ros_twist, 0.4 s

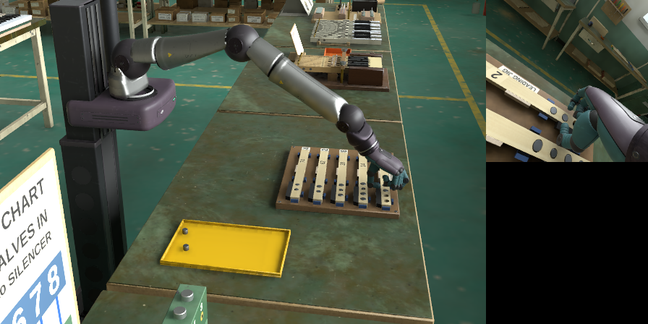R 811 -115 850, 0 0 -100, 100 -2 0, 16, tips 17 25 107, 17 68 108, 7 43 74, -10 40 66, -22 39 59. Base. Camera 697 -1621 1621, -17 89 -42, 98 18 0

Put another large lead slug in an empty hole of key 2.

twist: {linear: {x: -0.131, y: -0.095, z: 0.039}, angular: {x: -0.01, y: 0.00, z: 0.02}}
gripper: {position: 0.016}
thumb: {thumb_x: 0.000, thumb_y: 0.000, thumb_z: 0.000}
index: {index_x: 0.000, index_y: 0.000, index_z: 0.000}
middle: {middle_x: 0.000, middle_y: 0.000, middle_z: 0.000}
ring: {ring_x: 0.000, ring_y: 0.000, ring_z: 0.000}
little: {little_x: 0.000, little_y: 0.000, little_z: 0.000}
cmd_vel: {linear: {x: 0.000, y: 0.000}, angular: {z: 0.000}}
